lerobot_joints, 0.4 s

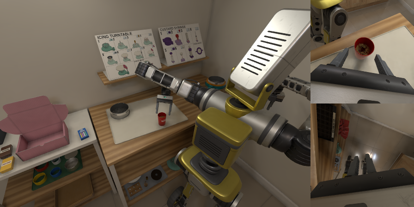R joints 100 5 -107 59 -73 81 -150, 538 -18 127, 0 0 -100, 37 -93 0, 20. L joints 57 123 -96 119 112 -92 -156, 28 432 81, -58 -43 -69, -60 80 0, 79. Torso joints 394. Base. Camera -505 -147 725, 51 63 -58, 77 -64 -2
{"right_j1.pos": 99.8, "right_j2.pos": 5.3, "right_j3.pos": -106.8, "right_j4.pos": 59.5, "right_j5.pos": -73.4, "right_j6.pos": 81.5, "right_j7.pos": -150.4, "right_grip.pos": 18, "left_j1.pos": 56.7, "left_j2.pos": 123.3, "left_j3.pos": -96.4, "left_j4.pos": 119.2, "left_j5.pos": 112.1, "left_j6.pos": -92.5, "left_j7.pos": -155.5, "left_grip.pos": 72, "t1.pos": 393.5, "forward.pos": 0.0, "left.pos": 0.0, "turn_left.pos": 0.0}

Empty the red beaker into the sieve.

{"right_j1.pos": 99.8, "right_j2.pos": 5.3, "right_j3.pos": -106.8, "right_j4.pos": 59.5, "right_j5.pos": -73.4, "right_j6.pos": 81.5, "right_j7.pos": -150.4, "right_grip.pos": 18, "left_j1.pos": 55.4, "left_j2.pos": 122.9, "left_j3.pos": -105.4, "left_j4.pos": 122.2, "left_j5.pos": 107.6, "left_j6.pos": -82.7, "left_j7.pos": -155.5, "left_grip.pos": 72, "t1.pos": 393.6, "forward.pos": -0.2, "left.pos": 0.0, "turn_left.pos": 0.0}
